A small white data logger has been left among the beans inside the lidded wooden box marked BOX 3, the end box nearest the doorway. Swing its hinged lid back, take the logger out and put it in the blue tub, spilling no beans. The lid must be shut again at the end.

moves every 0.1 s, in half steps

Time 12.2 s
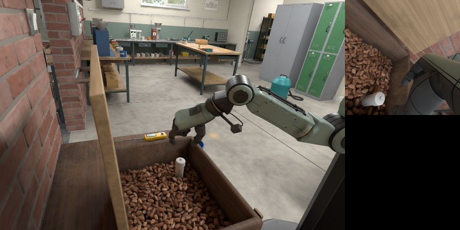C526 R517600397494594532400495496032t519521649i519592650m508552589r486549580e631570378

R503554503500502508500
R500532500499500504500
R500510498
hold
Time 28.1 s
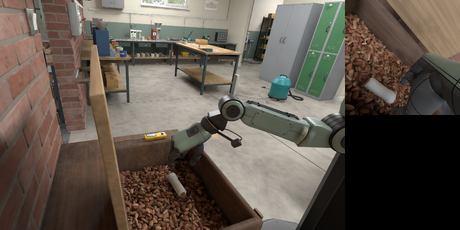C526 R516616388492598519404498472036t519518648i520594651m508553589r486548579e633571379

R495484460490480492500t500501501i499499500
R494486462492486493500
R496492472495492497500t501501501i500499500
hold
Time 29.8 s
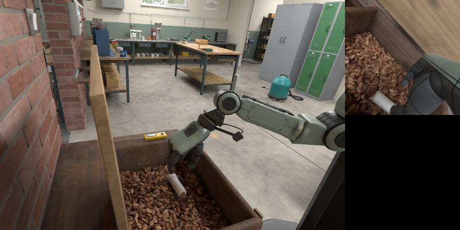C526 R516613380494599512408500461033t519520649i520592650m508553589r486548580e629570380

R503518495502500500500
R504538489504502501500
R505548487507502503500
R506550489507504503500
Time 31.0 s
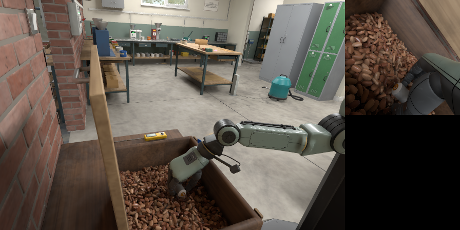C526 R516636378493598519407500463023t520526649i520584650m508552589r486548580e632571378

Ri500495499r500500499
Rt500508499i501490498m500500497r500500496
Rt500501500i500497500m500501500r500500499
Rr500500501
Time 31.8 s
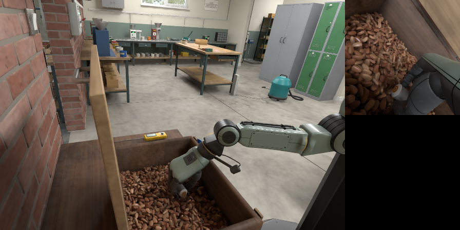C526 R517636378493598519407500463014t520532648i521578649m508553586r486549576e632571378

Rm500500496r500500497
Rt501516496m500500496r500500497
Ri502484496m500500496r500501497
Rm500500496r500501497
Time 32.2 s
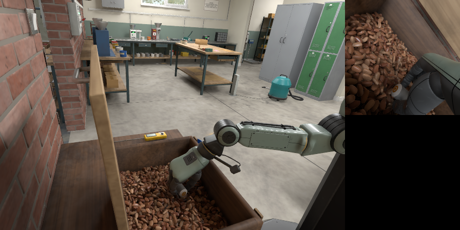C526 R517636378493598519407500463014t520532648i521578649m509553581r486549573e632571378

hold
Rt501517496m500500497r500501497
hold
Ri502483495m500501498r500501497
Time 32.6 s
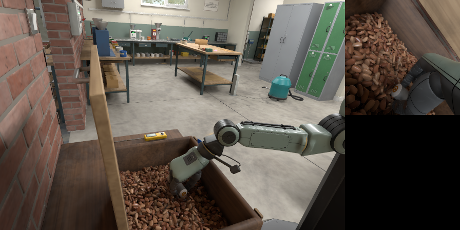C526 R516636378493598519407500463014t520532648i521578650m509553578r486550570e632571378

hold
hold
hold
hold
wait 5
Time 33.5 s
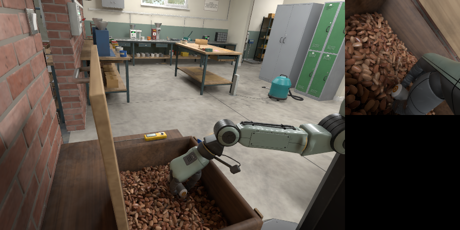C526 R516636378493598519407500463014t520532648i520578650m509554577r486551568e632571378

hold
hold
hold
hold
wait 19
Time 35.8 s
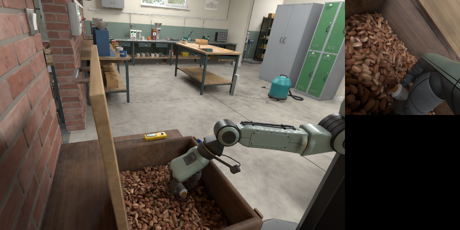C526 R516636378493598519407500463014t520532648i520578650m509554577r486551568e632571378

hold
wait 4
R500478500
R500452500
R500430500
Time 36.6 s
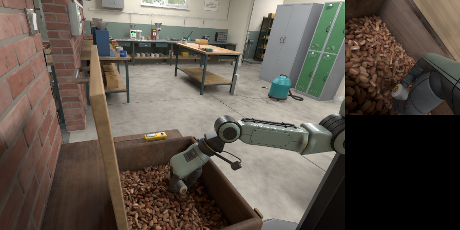C526 R516631378493598519407500463014t520532648i520578650m509554577r486551568e633571378

R502414500
R500402502494504501500
R499396504488508501500
R501394514480510500500
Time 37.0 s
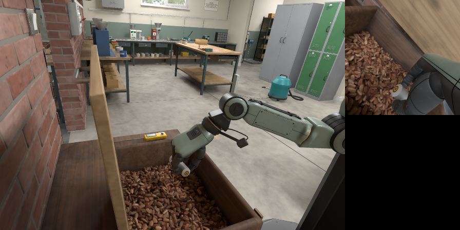C526 R517610378492599514406497466014t520532648i520578650m509554577r486551568e632571378

R504398530474514502500
R510416553469516501500
R516436574467516501500
R519460588467518501500
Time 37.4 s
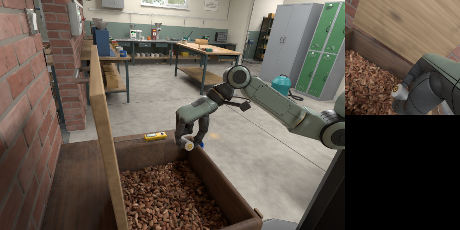C526 R519591388491599493403490478014t520532648i520578650m509554577r486551568e630570383

R520480592468518503500
R520496594468518503500
R520502592468516503500
R520504592467516501500
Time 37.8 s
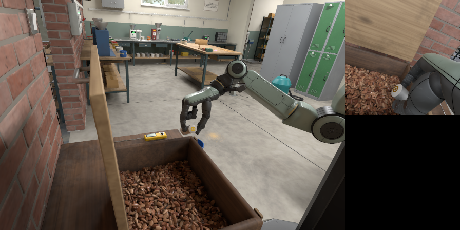C526 R523589407486594470401484495014t520532648i520578650m509554577r486551568e631569390

R520510592469518501500
R522518591470518502500
R522524593470518502500
R522534593470516502500
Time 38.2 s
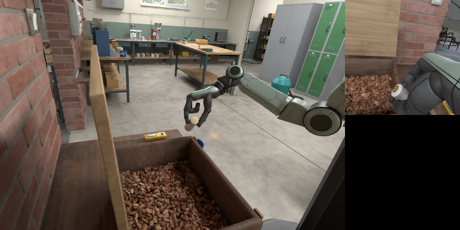C526 R528592427479584450402483512014t520532648i520578650m509554577r486551568e631568399

R522544589472516502500
R519550578476514501500
R516550564480512500500
R512546546486510501500
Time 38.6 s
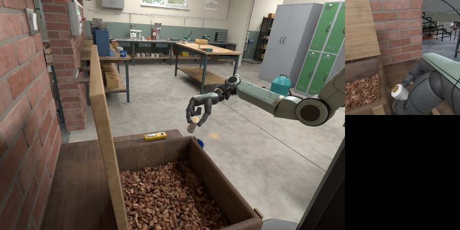C526 R532602444472572436404485525014t520532648i520578650m509554577r486551568e630565409

R509538533492506500500
R504520518498504500500
R501506504500502500500
hold
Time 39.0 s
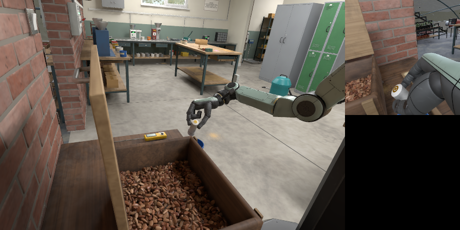C526 R533607448470569434405486529014t520532648i520578650m509554577r486551568e630563412

hold
R504522501502500500500
R509544502
R509556502
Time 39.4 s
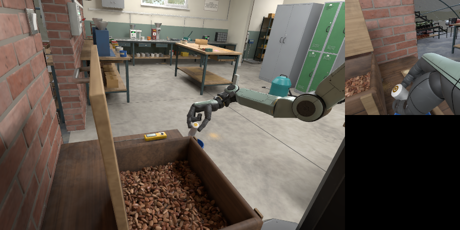C526 R534612448470569434405486529014t520532648i520578650m509554577r486551568e630563412

R504558501
R500560502
R500558500
R500550500
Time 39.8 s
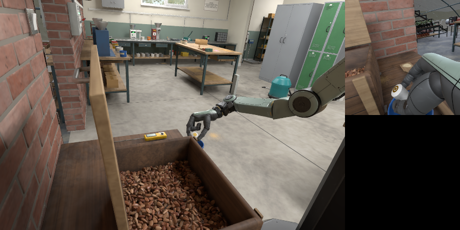C526 R534625448470569434405486529014t520532648i520578650m509554577r486551568e627561416

R500540500
R500530500
R500522500t501513497i502487497m500500499r500501500
R502512500t500505499i500496499m500500499r500501500
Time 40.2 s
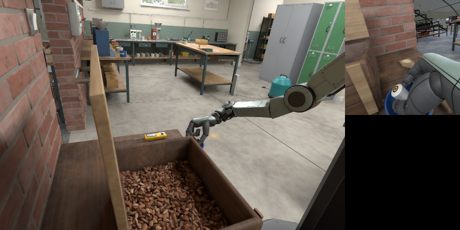C526 R534633448470569434405486529014t520532648i520578650m509554576r486551567e624558420

Rt500499500i500501500m500500501r500499500
Rm500500501r500499500
R500500500t500499500
Rt500499500i500501500
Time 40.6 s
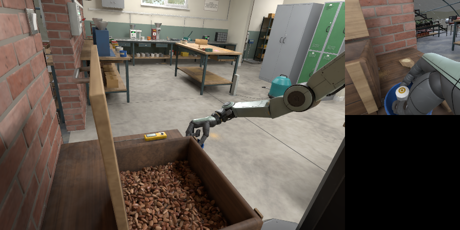C526 R534633448470569434405486529017t519531648i520579650m509554577r486551568e624558420

Rt500497500i499504500m500500501r500500501
Rt500494500i499507500m500499505r500499504
Rt500495500m500499508r500498507
Ri500504500m499499509r500498508
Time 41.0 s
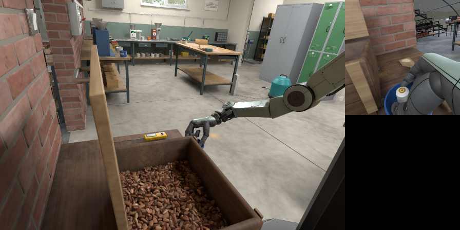C526 R534633448470569434405486529024t519526648i520585650m509552581r486549571e624558420

Rm499500507r500499507
Rm500499504r500500505
Rm500500503
hold
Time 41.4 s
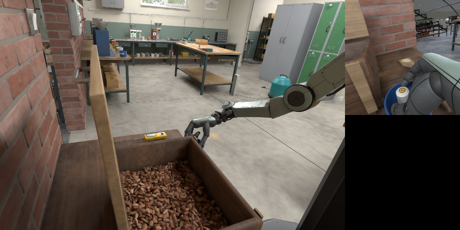C526 R534633448470569434405486529026t519525648i520588650m508552589r486549579e624558420

Rr500500501
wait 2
R500476500
R500452500
R499436496
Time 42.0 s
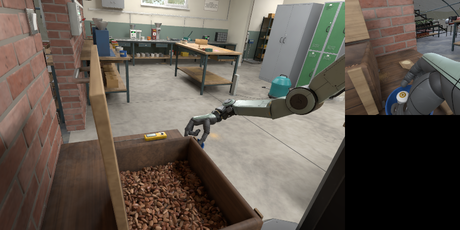C526 R534628449470569435405486529026t519525648i520588650m508552589r486549580e626560417

R496430493502498500500
R493424485504496499500t500503500i500497500
R487418476505494497500t500507500i500493500
R480412465507492496500t500510500i500490500
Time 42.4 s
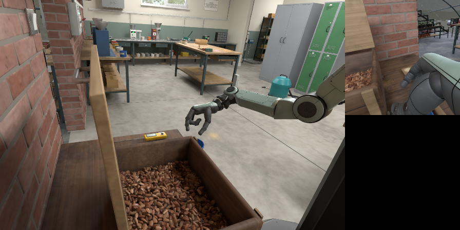C526 R533611446472572437404486526022t519528648i520585650m508552589r486549580e630564410

R476412454510490498500t500511500i501489500
R472416445512490497500t500502499i500496499
R468422437511490495500t500498500i500499500
R463424432513488495500t500500501i500498500
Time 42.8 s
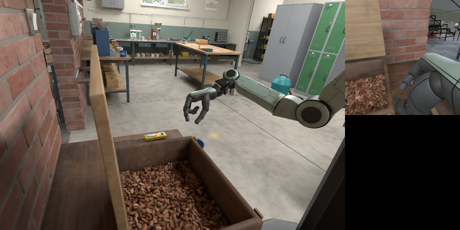C526 R527593434479579442403487518011t519534648i521576650m508552590r486549580e628565405

R463426432514488497500t500502501
R463428432514488497500t500504500
R462428430515486495500t501505499i501495499
R462426430517486494500t500501500i500500501
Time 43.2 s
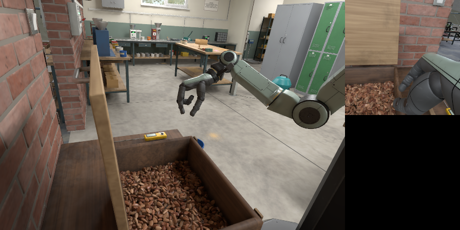C526 R519577419487586450401489508006t520537649i521573650m508552590r486549580e621564402

R462424430518486496500t500503499i500498499
R464426430516486497500t500509498i501493498m500500497r500500497
R464428430516488497500t500501500i500501500m500501500r501500500
R465428432518488496500t500498501m500500501r500500501
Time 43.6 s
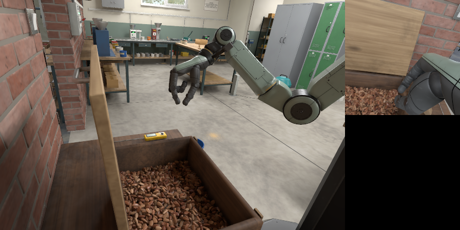C526 R511561404494592462400492497000t520543647i522569649m508552588r487549578e609559400

R464426430518486496500
R462426430518486496500
R464428430518488498500
R464426430518488500500
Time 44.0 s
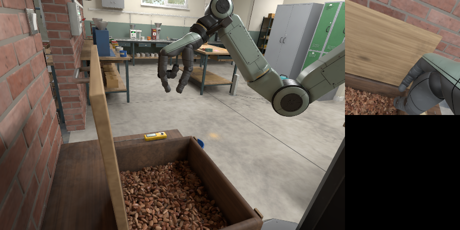C526 R503545389500597475401496486005t520539649i521573650m508552590r486549580e593550395

R464426430516488500500
R464428430516488500500
R462430430516488500500
R458432431514490499500
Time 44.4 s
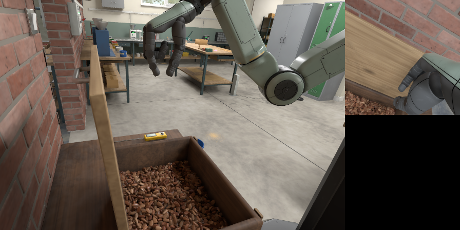C526 R495529375502599488403499476005t520539649i521574650m508552590r486549580e578537386

R452436431514490499500
R444444432514490497500
R433452435513492495500
R428464442511492495500
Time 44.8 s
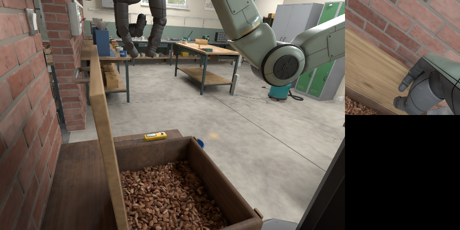C526 R483516360506600499405505470005t520539649i521574650m508552590r486549580e566520375

R431480458507494496500
R436492469505496497500
R439498474505496497500
R444502479
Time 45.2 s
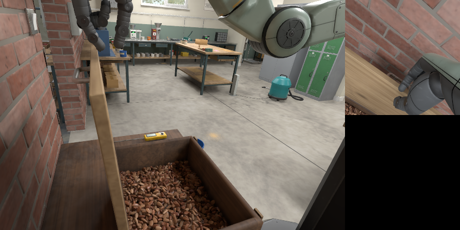C526 R469513352511599505407512466005t520539649i521574650m508552590r486549580e558503369

R447504483500500500500
R450506484
R454512487500502500500
R461524490
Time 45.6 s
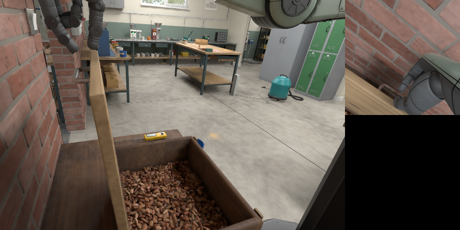C526 R458515348513599506407514466005t520539649i521574650m508552590r486549580e555488367

R465534489500500500500
R474538493
R485536497
R492528502
